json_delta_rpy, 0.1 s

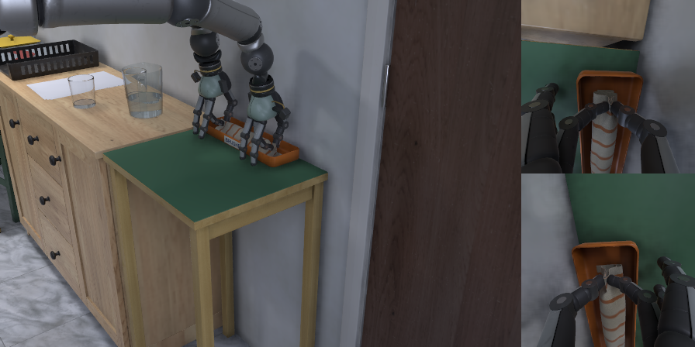R 727 -130 39, 20 1 -98, -98 -2 -20, 0, tips 0 -13 144, 23 78 145, 0 5 145, -23 78 145. L 722 90 39, 20 0 -98, 98 2 20, 0, tips 0 13 144, 23 -78 145, 0 -5 144, -23 -88 141. Base. Camera -82 -1157 589, 54 72 -44, 80 -60 0

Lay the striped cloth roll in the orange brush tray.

{"right": {"position": {"x": 0.9, "y": 0.1, "z": -0.3}}, "left": {"position": {"x": 0.7, "y": 0.4, "z": -1.3}}}
